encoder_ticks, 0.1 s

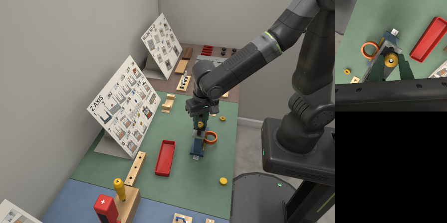R joints -25 25 103 0 52 -102, 443 107 189, 0 0 -100, 79 61 0, 26. Torso joints 481. Base. Camera 388 728 811, 21 -71 -67, -96 -27 -2
1763,2334,3214,2046,2644,885,26,481,0,0,2048

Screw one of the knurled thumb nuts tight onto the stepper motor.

1763,2335,3214,2047,2644,1229,0,481,0,0,2048
